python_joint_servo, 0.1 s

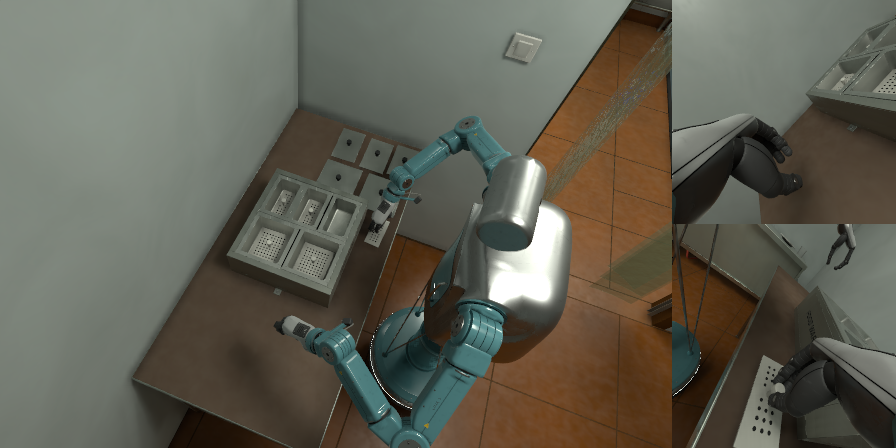R joints 56 63 -86 111 78 -33 -28, 375 -203 38, 0 0 -100, 35 94 0, 10, tips 15 32 125, 21 59 126, 4 56 126. L joints 17 58 -9 122 43 -65 27, 491 332 208, 20 -3 -98, -97 14 -20, 28, tips 15 -25 125, 22 -69 125, 4 -69 126. Torso joints 334. Base. Camera 327 658 1426, 12 -50 -86, -93 -35 7
right.servo_j([0.977, 1.099, -1.501, 1.946, 1.357, -0.579, -0.485])
right.gripper.move(0.010)
right.move_thumb(0.015, 0.032, 0.125)
right.move_index(0.021, 0.059, 0.126)
right.move_middle(0.004, 0.056, 0.126)
left.servo_j([0.293, 1.016, -0.158, 2.136, 0.758, -1.126, 0.473])
left.gripper.move(0.028)
left.move_thumb(0.015, -0.025, 0.125)
left.move_index(0.022, -0.069, 0.125)
left.move_middle(0.004, -0.069, 0.126)
torso.move(0.334)
base.move(0.000, 0.000, 0.000)

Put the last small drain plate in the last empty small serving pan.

right.servo_j([1.001, 1.125, -1.483, 1.993, 1.362, -0.615, -0.458])
right.gripper.move(0.000)
right.move_thumb(0.016, 0.042, 0.122)
right.move_index(0.021, 0.051, 0.123)
right.move_middle(0.004, 0.054, 0.124)
left.servo_j([0.292, 1.017, -0.157, 2.137, 0.758, -1.126, 0.474])
left.gripper.move(0.029)
